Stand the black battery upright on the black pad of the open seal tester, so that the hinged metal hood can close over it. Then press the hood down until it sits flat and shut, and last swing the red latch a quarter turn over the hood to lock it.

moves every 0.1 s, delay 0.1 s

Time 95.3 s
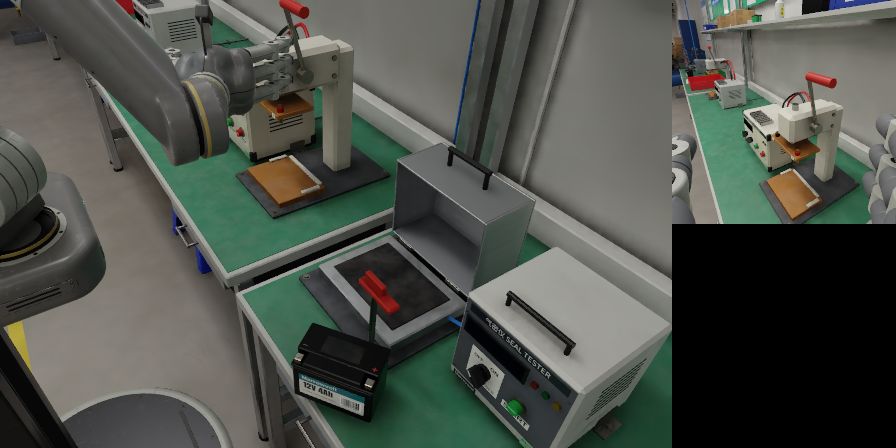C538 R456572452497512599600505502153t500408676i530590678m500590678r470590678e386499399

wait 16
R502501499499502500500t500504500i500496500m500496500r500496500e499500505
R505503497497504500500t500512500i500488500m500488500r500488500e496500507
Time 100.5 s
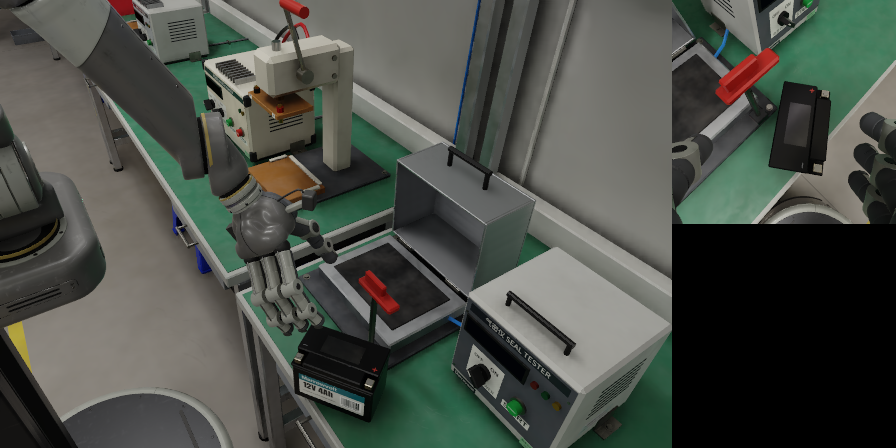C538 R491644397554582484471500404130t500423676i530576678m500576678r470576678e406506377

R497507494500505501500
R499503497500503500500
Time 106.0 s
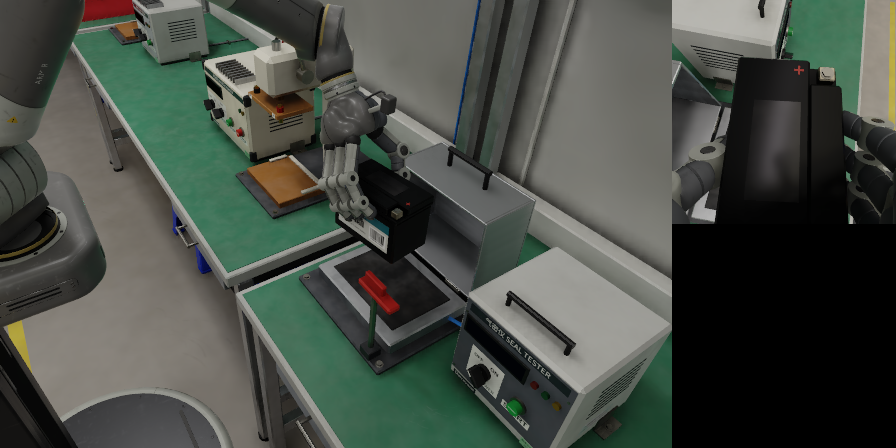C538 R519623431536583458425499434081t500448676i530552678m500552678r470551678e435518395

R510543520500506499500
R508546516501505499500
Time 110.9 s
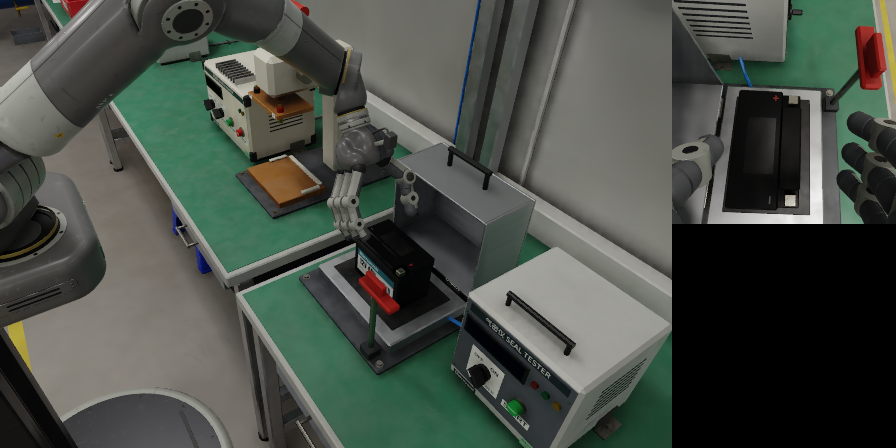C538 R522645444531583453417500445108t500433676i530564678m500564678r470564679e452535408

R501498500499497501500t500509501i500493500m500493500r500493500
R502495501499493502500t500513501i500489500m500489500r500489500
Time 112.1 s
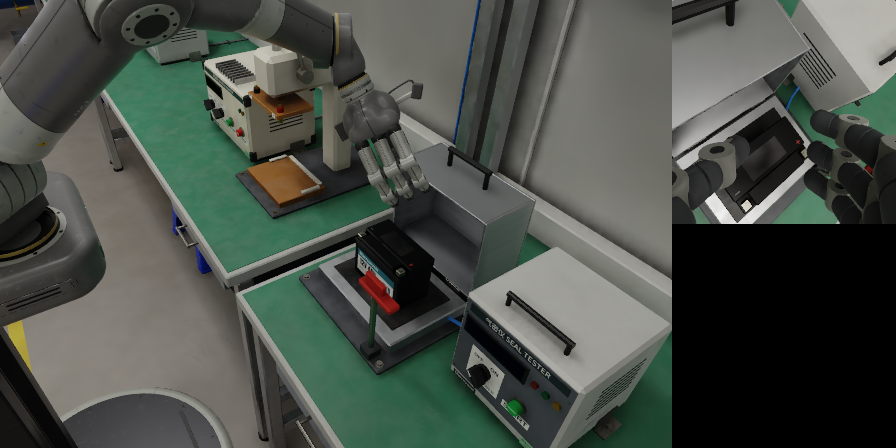C538 R532625447551582473493472404049t500458676i530530678m500530679r470529679e448530391

R514484505492471503500t500513500e500506478
R515487507492471502500t500506499i500494499m500494499r500494499e503509479
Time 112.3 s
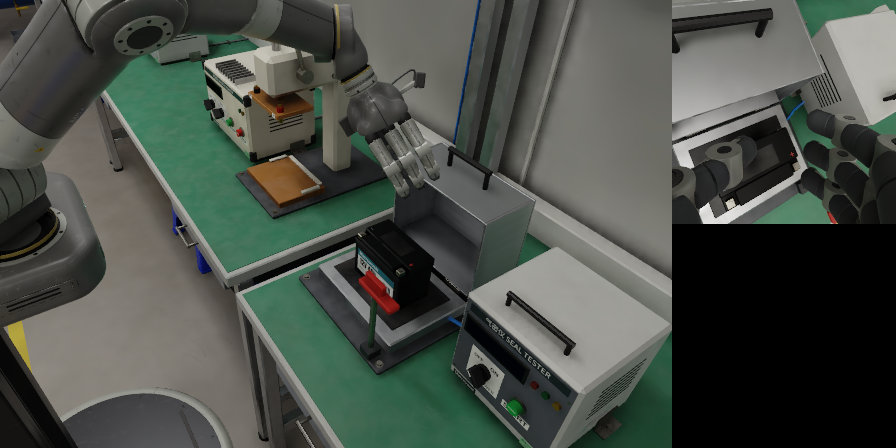C538 R534621448554582479515466407040t500465676i530528678m500527678r470527679e447530386

R516490509491471502500t500503500i500499500m500499500r500499500e506513481
R517492510491471501500t500505498i500497499m500497499r500498499e509517482
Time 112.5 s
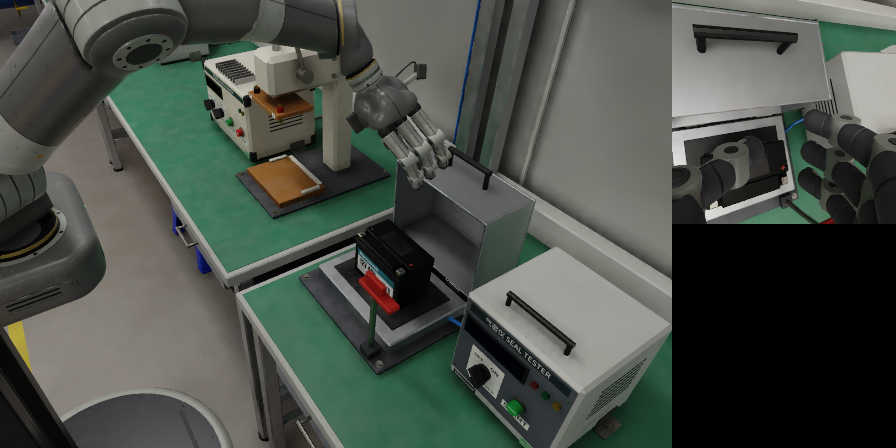C538 R538618450556582486536461415032t500469676i530525678m500525678r470524678e448532381

R518493510491471500500t500503500i500501500m500501500r500501500e510519483
R518493510491471500500r500501500e510520484
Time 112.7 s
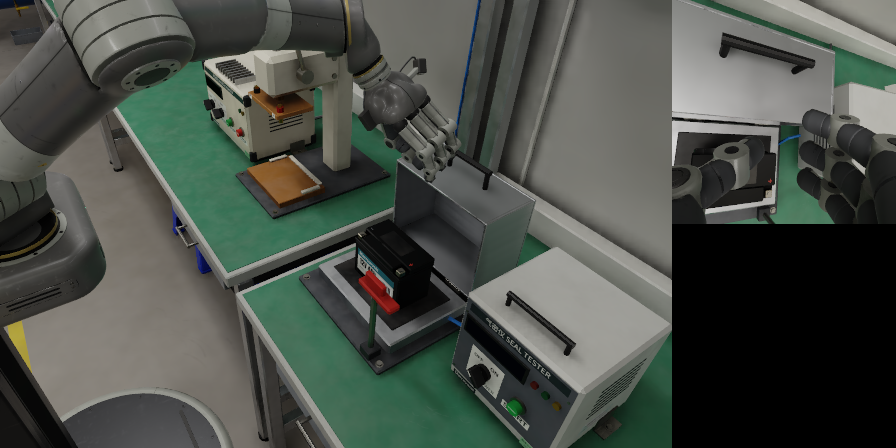C538 R541617452557581491550457425031t500470676i530525678m500524678r470524678e450536377

R518493510491471499500e510522485
R518493510491471499500e511523487
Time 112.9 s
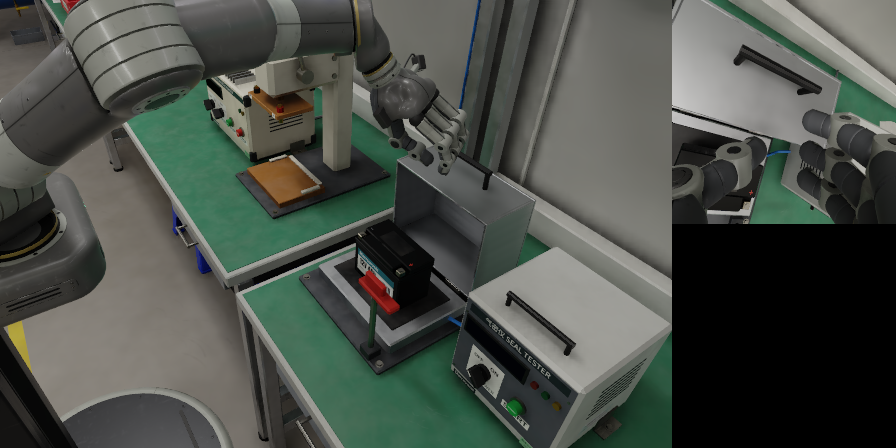C538 R546615455558581500568451446029t500472676i530525678m500525678r470525678e452540374

R518495509491471498500e511524488
R517497509491471497500e511525489
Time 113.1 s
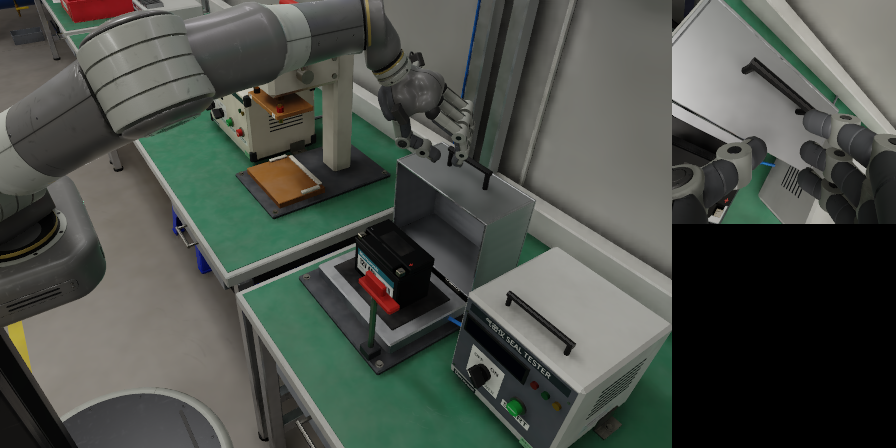C538 R549614457558581506576448461030t500472676i530525678m500525678r470525678e455546371

R515500509491471497500e511527490
R513503508491471497500e510529490
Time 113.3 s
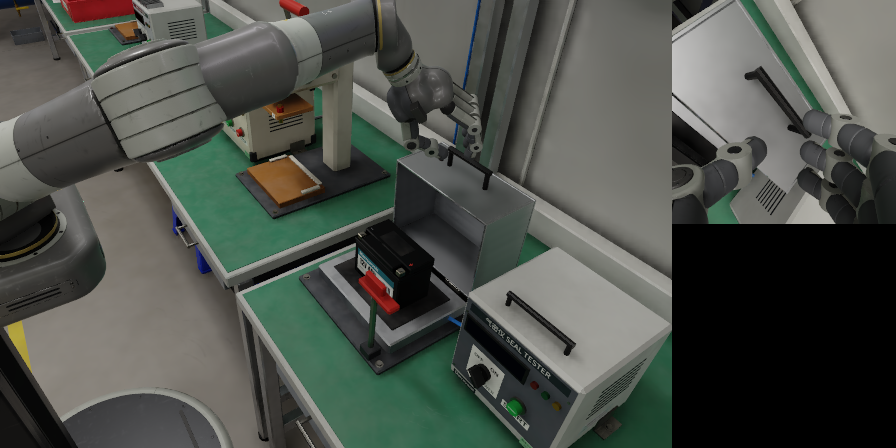C538 R554613460557581515582444488030t500472676i530525678m500525678r470525678e457551369

R512508506492471496500
R511512505492472495500
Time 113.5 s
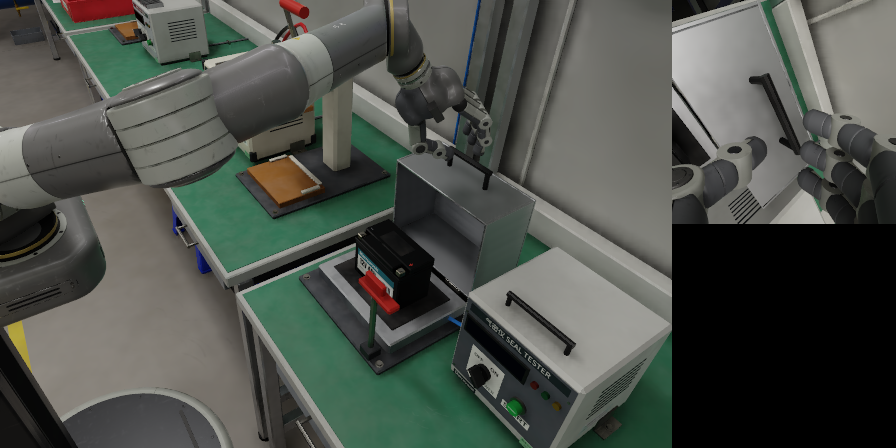C538 R556614461556581520582443505030t500472676i530525678m500525678r470525678e460557367

R510514505493477495500
R510515506495482496500
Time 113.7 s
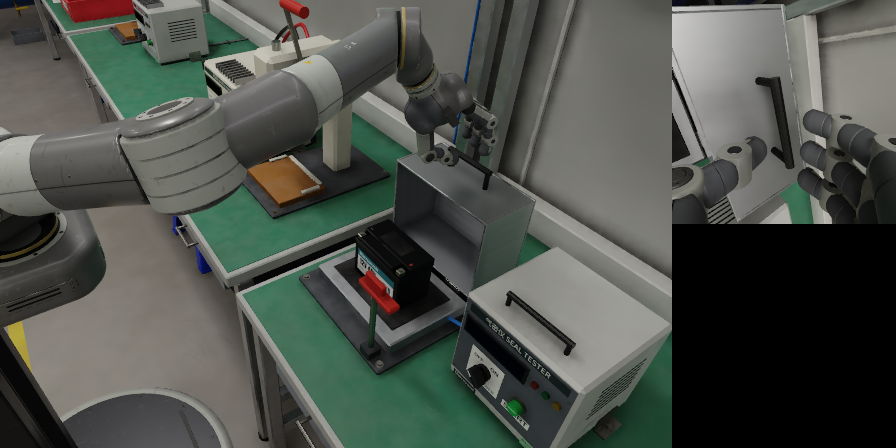C538 R559617463553580528575441530030t500472676i530525678m500525678r470525678e462564365

R509514506497488498500
R508512505499493499500
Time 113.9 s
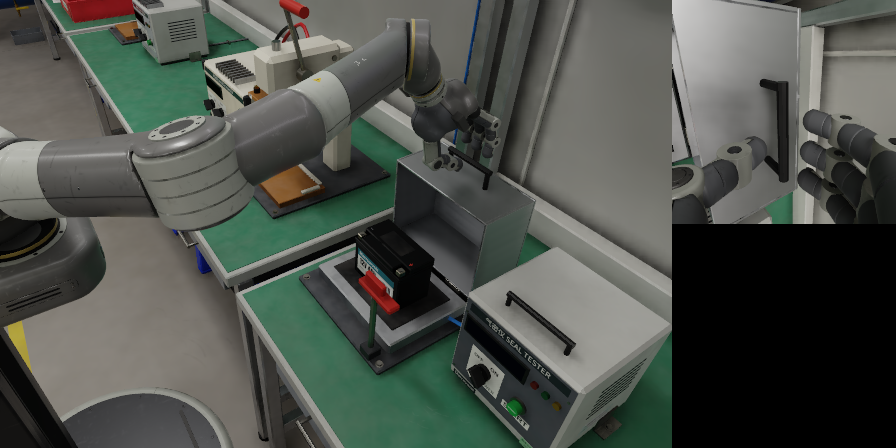C538 R561621464551580532569440541030t500472676i530525678m500525678r470525678e464569365

R505508504
R503505502
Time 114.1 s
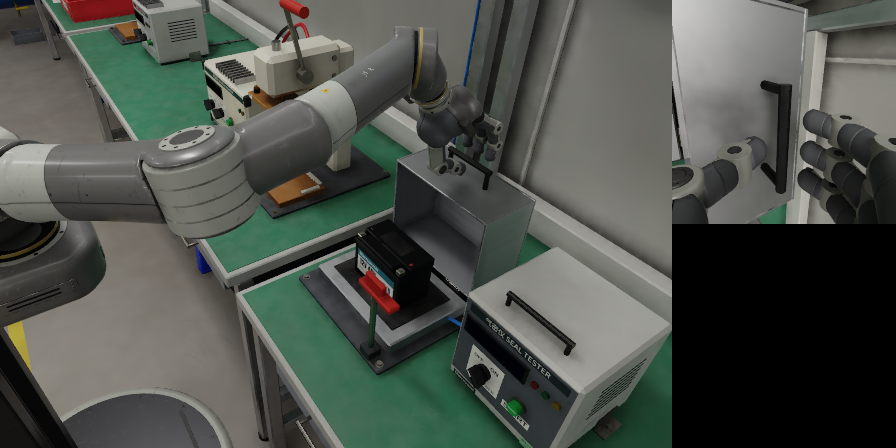C538 R562623466550580533567440544030t500472676i530525678m500525678r470525678e465572366

hold
R500501500
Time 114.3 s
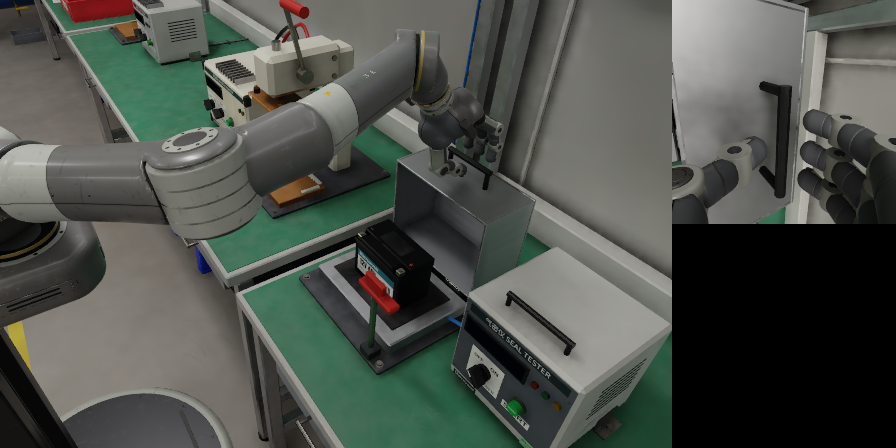C538 R563624466550580533567440544030t500472676i530525678m500525678r470525678e465573367

hold
hold
R501502500t500508500i500492500m500492500r500492500
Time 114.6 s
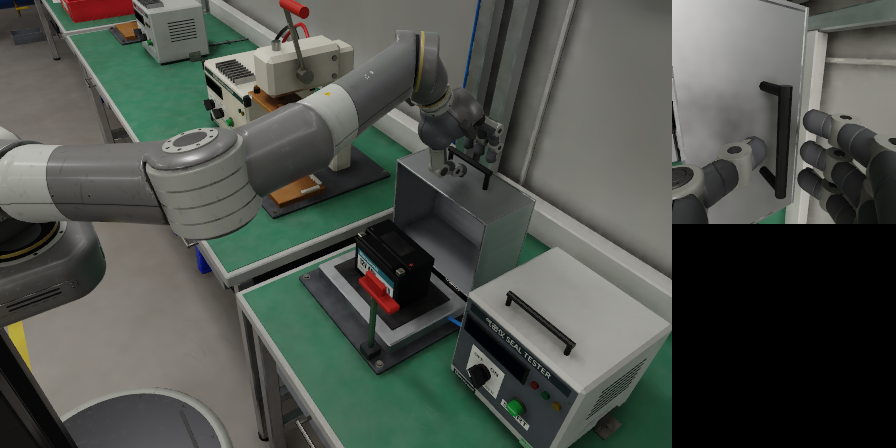C538 R563624466550580533567440544030t500472676i530525678m500525678r470525678e465573367

R502503501t500502500i500499500m500499500r500499500
R502504502t500510497i500495499m500495499r500494499
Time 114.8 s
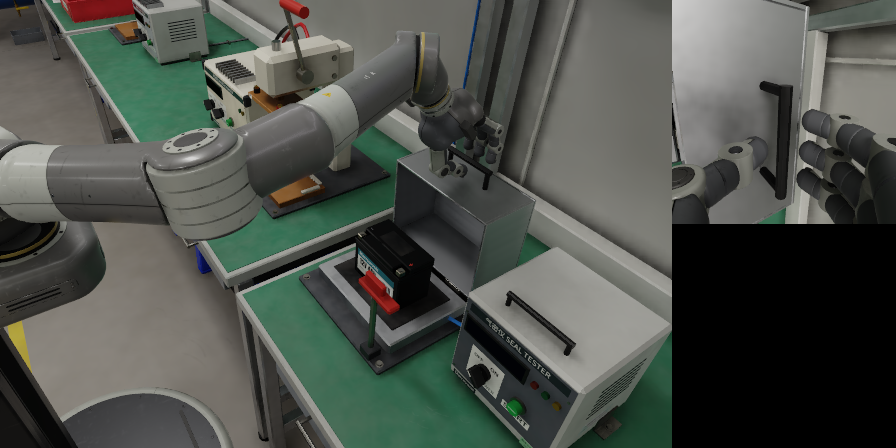C538 R563624466550580533567440544028t500473676i530524678m500524678r470524678e465574367

R500503501t500505500i500495500m500495500r500495500
R494501496i500496500m500496500r500495500e498502493
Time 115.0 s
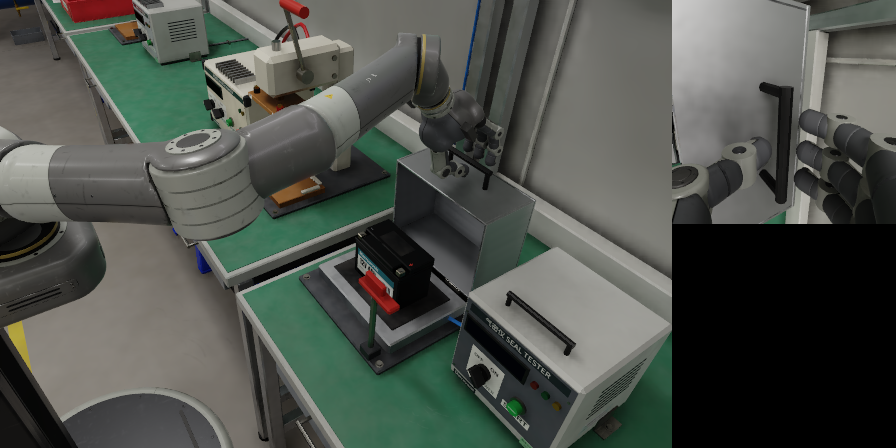C538 R564625466550580533567440544020t500478675i530521678m500521678r470521678e466574368

R486498491500500499500t500502501i500496500m500496500r500496500e493499484
R474495482t500503501i500499500m500499500r500499500e486493473
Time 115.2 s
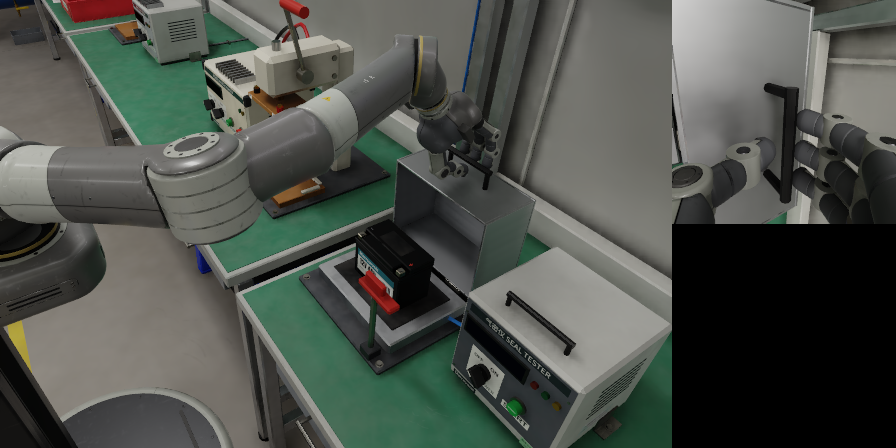C538 R562625465550580534567440544016t500481675i530519678m500519678r470519679e465575366

R462495475t500508497i500494498m500494498r500493498e478490462
R455499470500500500500t500516493i500489496m500489496r500488496
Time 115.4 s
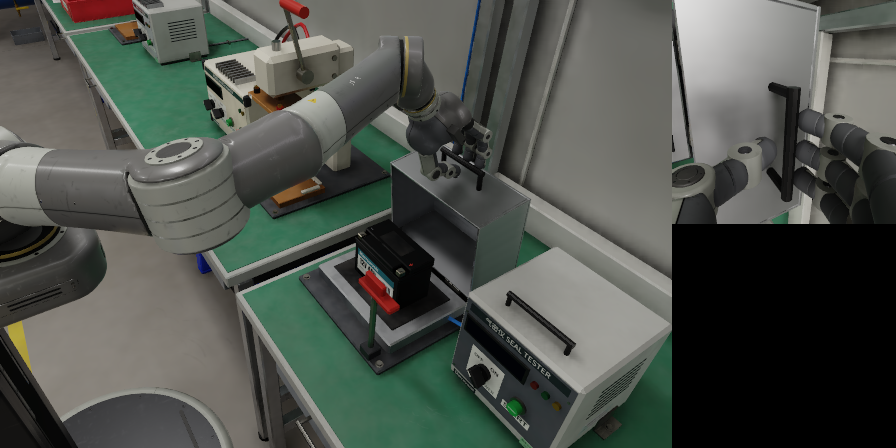C538 R556624461551579534566439543015t500482676i530520679m500520679r470520679e463573361

R453505469t500520490i500486495m500485495r500485494
R453511469500499501500t500514493i500488496m500488496r500487495e469497459
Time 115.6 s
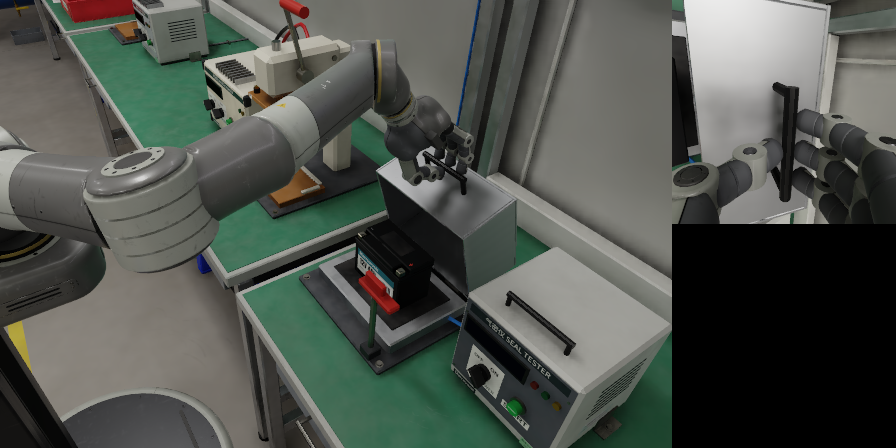C538 R548623456552578534566438543008t500487674i530518678m500518678r470518679e457570351

R454516470500499501500t500511495i500490497r500489496e468503460
R456522471500500501500m500490497r500490497e468505464
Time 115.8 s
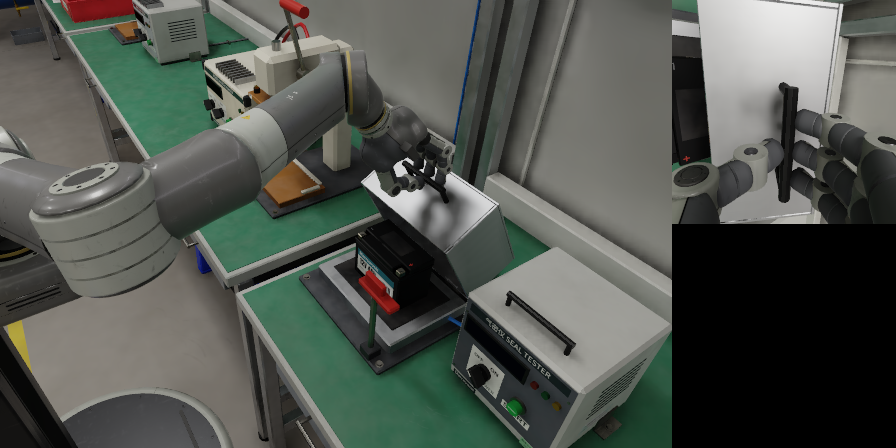C538 R536625448552578535565437543006t500487673i530517677m500517677r470516677e450569342

R457526472m500491497e469509467
R459531473500500501500t500513494r500491498e469514469
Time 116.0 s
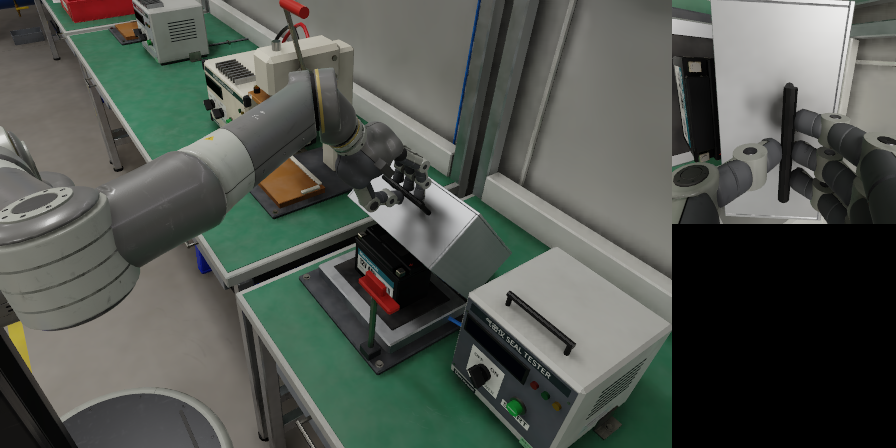C538 R526629442553577535564437543006t500486674i530516677m500516677r470516677e443570334

R462535475e471518473
R465540477i500493498m500493498r500493498e473523475
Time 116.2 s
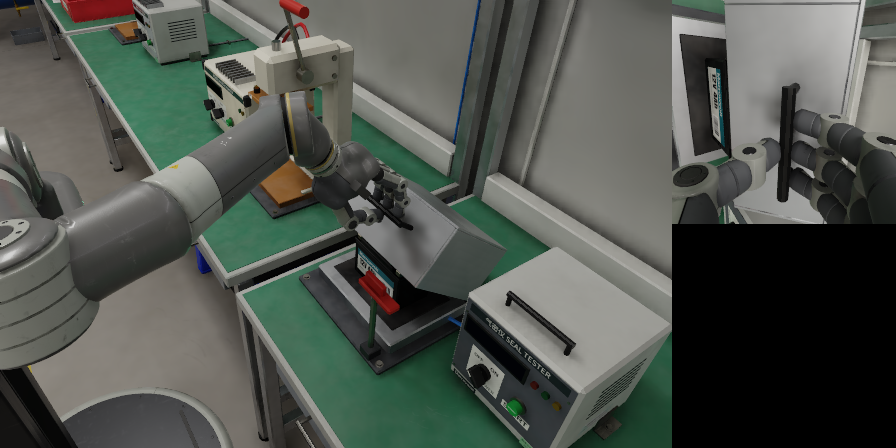C538 R517635436553577535564436543007t500486674i530515677m500515677r470515677e435573326

R469542479500500501500e474527478
R473541482t500513494i500494499m500494499r500494498e476528481
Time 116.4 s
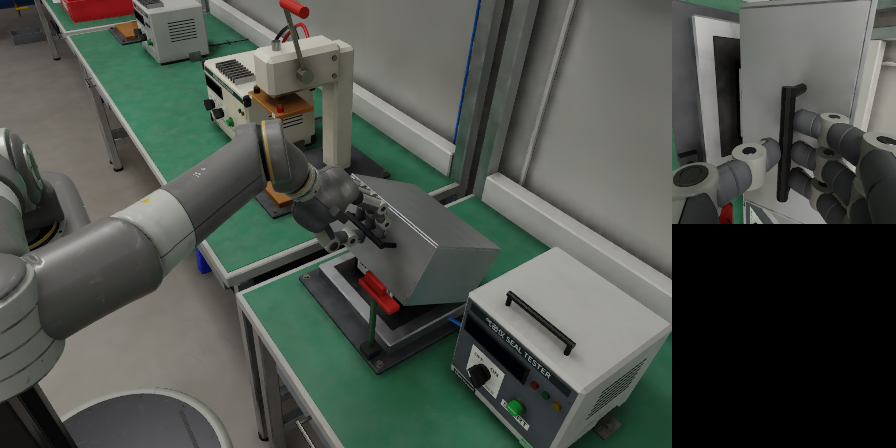C538 R510644431553577535564436542007t500486674i530515677m500515677r470515678e429578320

R478538486t500512494e482528487
R484532490
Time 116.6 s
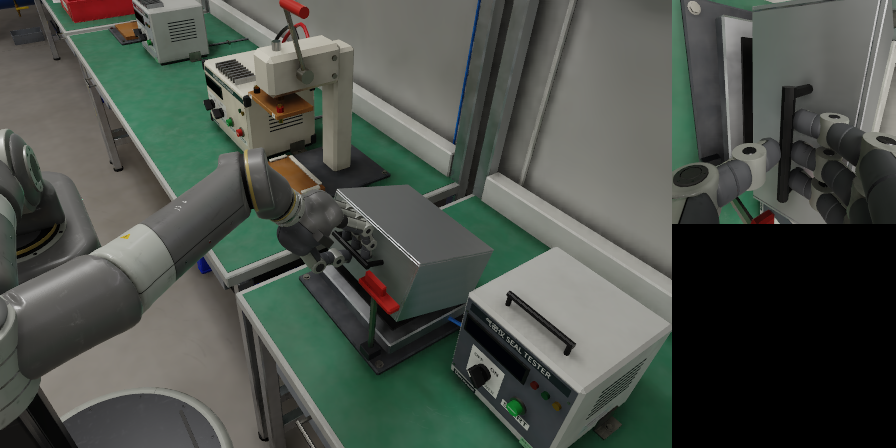C538 R504652427553577536564436542007t500486674i530515677m500515677r470515678e423585316

R489525493500500500500t500511494i500495498m500495498
R493518495t500511495r500495499
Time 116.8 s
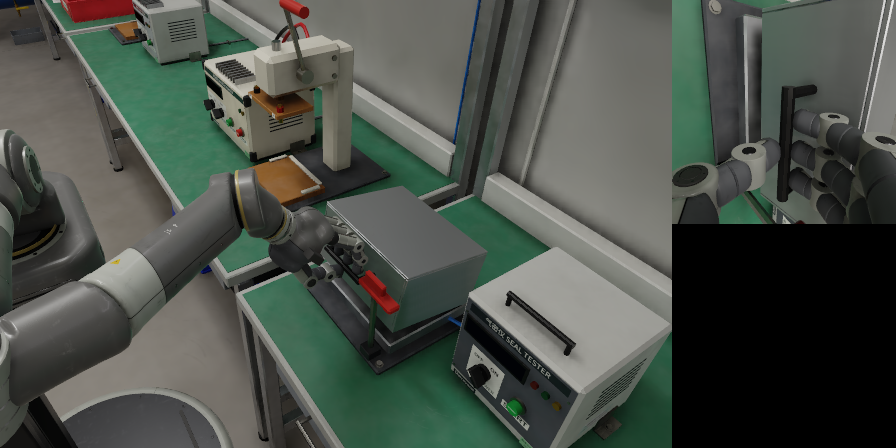C538 R501659425553577536564436542007t500485675i530515678m500515678r470515678e420591314

R495513497i500496499m500496499e496511498
R497509498i500495499m500495499e499508499
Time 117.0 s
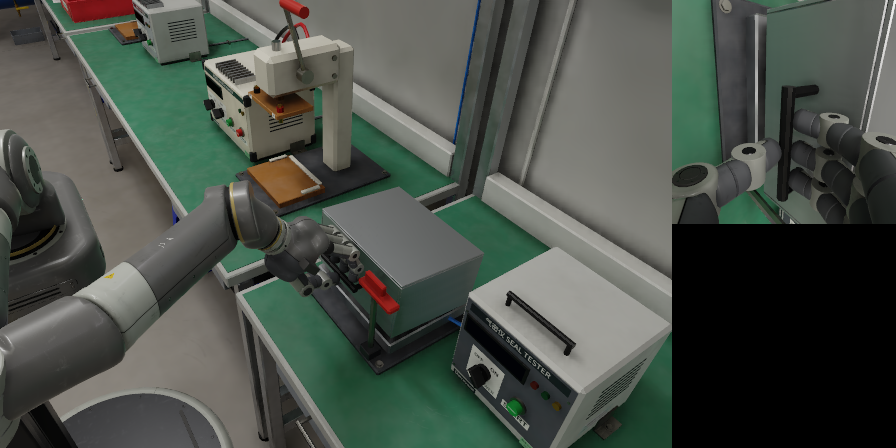C538 R500662424554576536564435542007t500485674i530515677m500515677r470515678e418594313

R498506499
R499506499
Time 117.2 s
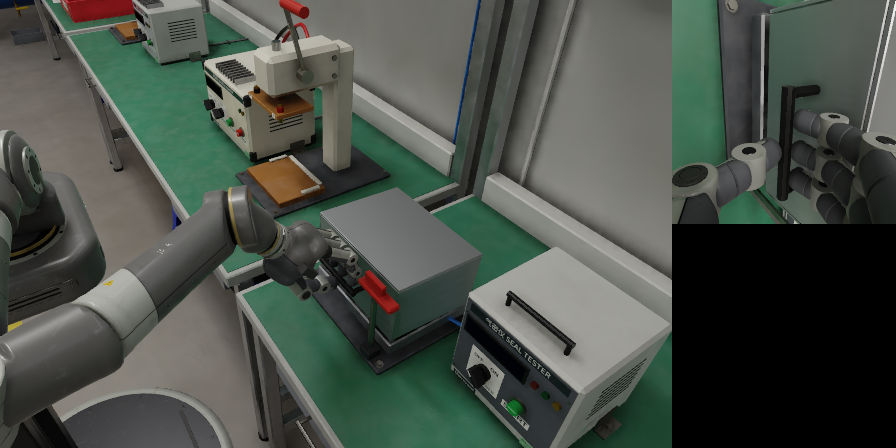C538 R499664424554576536564435542007t500486674i530516678m500516678r470516678e417596312

R499506499
R499506499
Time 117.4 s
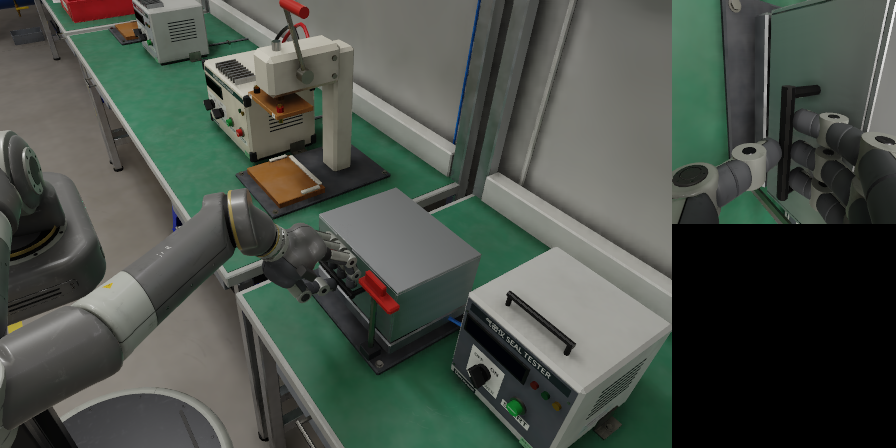C538 R499665423554577536564436542007t500486674i530515678m500515678r470515678e417597312

R498505499
R497505498t500510496
